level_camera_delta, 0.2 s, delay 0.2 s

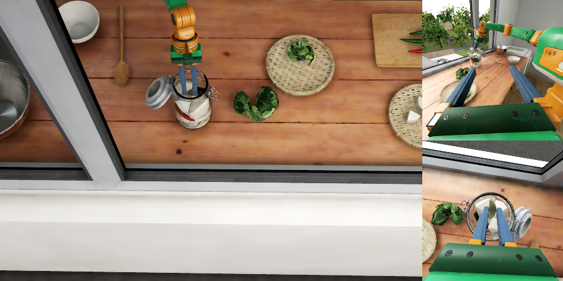R -89 1527 794, 4 89 -45, -100 2 -5, 18. L 310 1433 1232, -86 7 -51, -51 -15 84, 80. Camera 2533, -2 92 39, 100 2 0

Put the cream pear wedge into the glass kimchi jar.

R499501500501500500499 L499500500500500500500
